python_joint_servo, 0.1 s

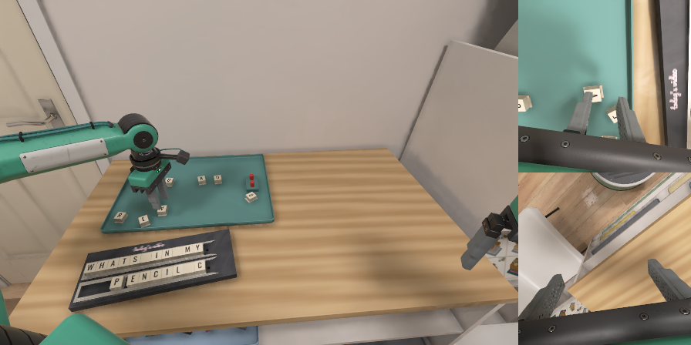R joints 107 52 -89 123 -73 97 -108, 454 -211 231, 0 0 -100, 0 100 0, 110. L joints 102 84 -107 111 89 -84 131, 471 494 74, 0 0 -100, -97 -24 0, 32. Torso joints 591. Base. Head 25 38. Camera 133 37 556, 72 33 -61, 42 -91 0
right.servo_j([1.876, 0.913, -1.545, 2.146, -1.269, 1.690, -1.888])
right.gripper.move(0.110)
left.servo_j([1.783, 1.464, -1.874, 1.945, 1.557, -1.473, 2.295])
left.gripper.move(0.032)
torso.move(0.591)
base.move(0.000, 0.000, 0.000)
head.move(0.435, 0.655)

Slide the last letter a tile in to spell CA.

right.servo_j([1.872, 0.914, -1.548, 2.148, -1.273, 1.687, -1.888])
left.servo_j([1.820, 1.454, -1.929, 1.883, 1.563, -1.453, 2.502])
torso.move(0.594)
head.move(0.433, 0.655)
